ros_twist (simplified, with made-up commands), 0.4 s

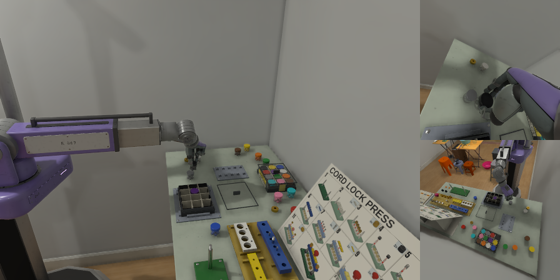R 612 349 909, 1 0 -100, 16 99 0, 28, tips 15 22 122, 24 64 123, 6 65 123, -8 28 65, -17 31 57. Base. Camera 823 -731 1539, -11 90 -43, 99 13 1

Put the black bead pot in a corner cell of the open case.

twist: {linear: {x: -0.040, y: -0.197, z: -0.020}, angular: {x: 0.01, y: 0.01, z: 0.39}}
gripper: {position: 0.013}
thumb: {thumb_x: 0.000, thumb_y: 0.000, thumb_z: 0.000}
index: {index_x: 0.000, index_y: 0.000, index_z: 0.000}
middle: {middle_x: 0.000, middle_y: 0.000, middle_z: 0.000}
ring: {ring_x: 0.000, ring_y: 0.000, ring_z: 0.000}
little: {little_x: 0.000, little_y: 0.000, little_z: 0.000}
cmd_vel: {linear: {x: 0.000, y: 0.000}, angular: {z: 0.000}}
